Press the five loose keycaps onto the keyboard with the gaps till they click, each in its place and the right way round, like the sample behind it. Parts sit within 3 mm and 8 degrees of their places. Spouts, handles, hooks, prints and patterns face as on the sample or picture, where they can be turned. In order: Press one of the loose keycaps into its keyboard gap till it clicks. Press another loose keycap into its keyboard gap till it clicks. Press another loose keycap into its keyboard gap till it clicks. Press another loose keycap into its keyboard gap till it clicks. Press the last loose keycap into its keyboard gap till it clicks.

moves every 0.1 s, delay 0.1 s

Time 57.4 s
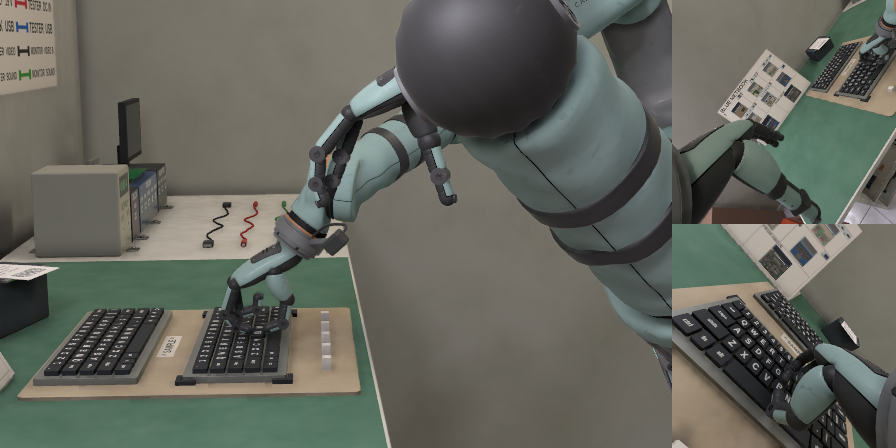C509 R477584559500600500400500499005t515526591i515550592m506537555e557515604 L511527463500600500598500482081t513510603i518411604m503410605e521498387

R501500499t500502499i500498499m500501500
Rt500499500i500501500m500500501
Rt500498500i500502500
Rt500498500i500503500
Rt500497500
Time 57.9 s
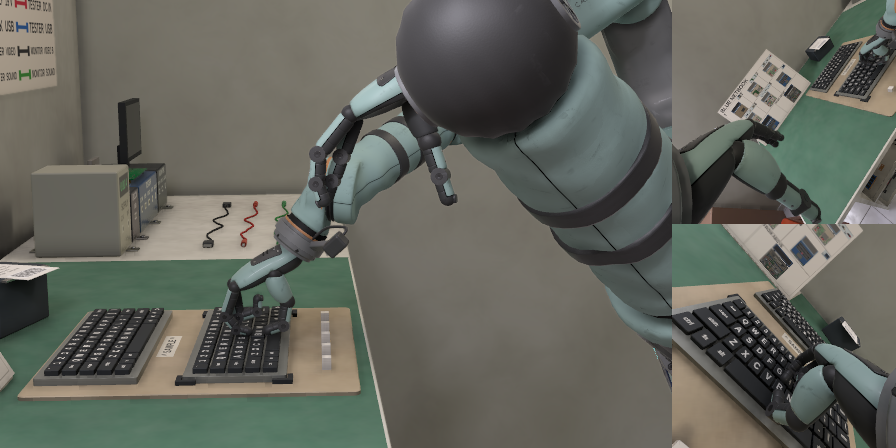C509 R477584559500600500400500499006t515525591i515550591m506537554e556515604 L511527463500600500598500482081t513510603i518411604m503410605e521498387

Ri499503501
R501498500
R501496500t500503500i500498501m499499508
R501496500t500505500i501496500
R502496500i501495500
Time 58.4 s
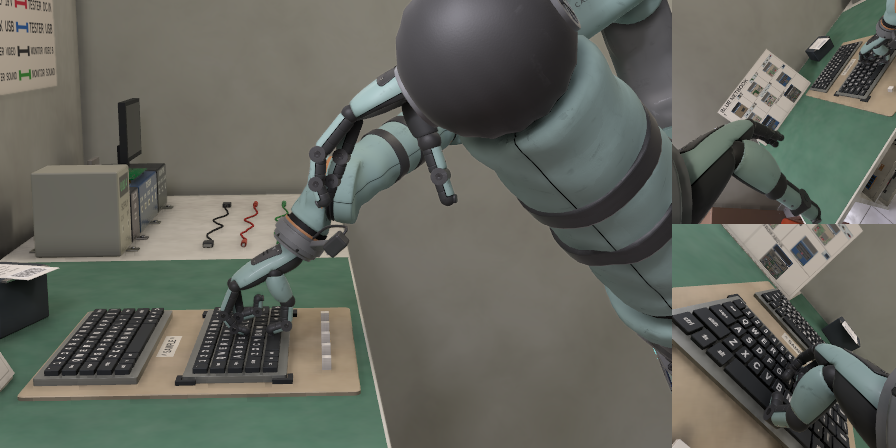C509 R478584559500600500400500499009t515522591i515552592m506537556e557515604 L511527463500600500598500482081t513510603i518411604m503410605e521498387

Rt500504500i501495500
R501498499t500503500i500495500
R501500499i500495500
R501503500t500503500i500496499
R501506500t500504500
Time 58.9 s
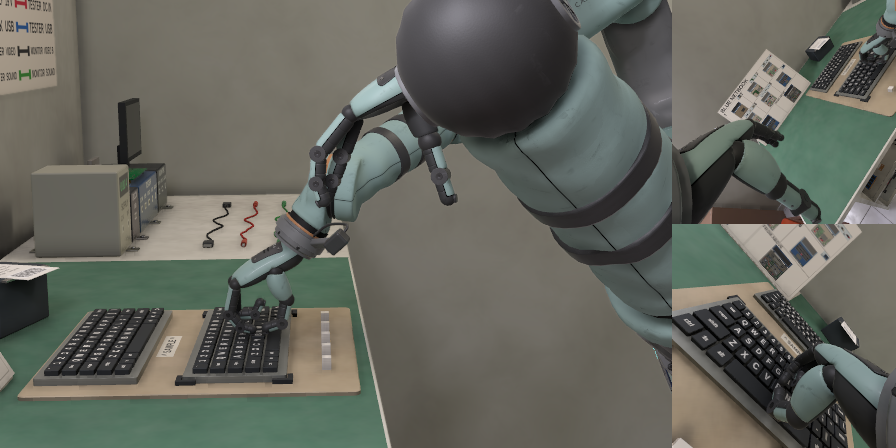C509 R478583559500600500400500499000t515528591i516545592m505536562e557515604 L511527463500600500598500482081t513510603i518411604m503410605e521498387

R501509500t500504500e494501497
R501512500t500504500
R501515500i500499501
hold
Rt500502502
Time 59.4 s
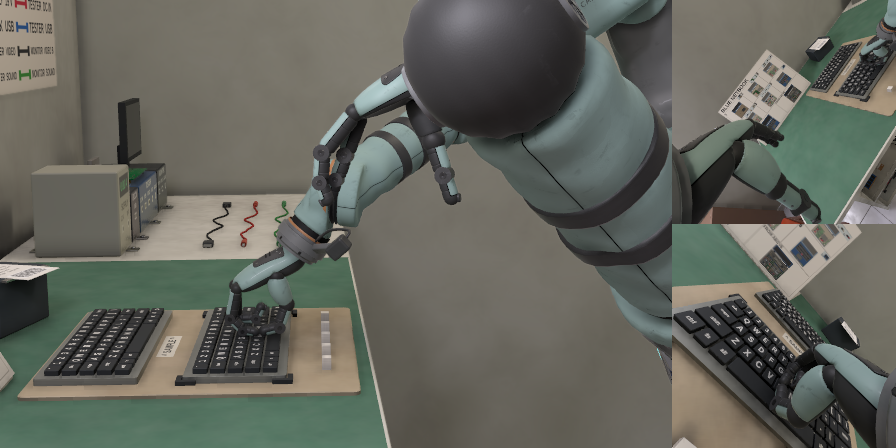C509 R478585559499600499400499499000t514533589i516543589m505536562e556515603 L512527463500600500598500482081t513510603i518411604m503410605e521498387

R501514501
hold
R501512501i499503503
R501499501
R502484500t501495502i499508503
R509475499501502500500t500488502i498515502
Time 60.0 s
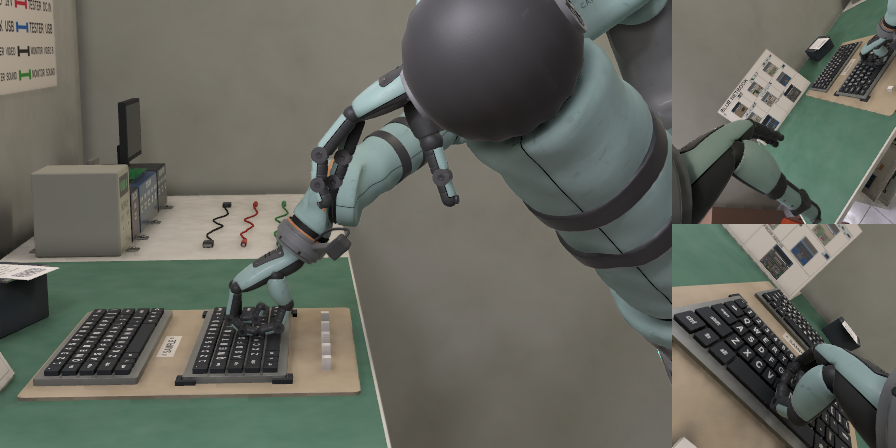C509 R478584559500600499400500499000t514534590i516544590m505536562e556515603 L511528463500600500598500482081t513510603i518411604m503410605e520498387

R521470496501504501500t499484501i498516500
R536466493500507501500t499483501i498516499
R546463492500509500500t498482503i498516503
R544467493500509499500t499485507i499517509
R536473494500508499500t499484511i499519513
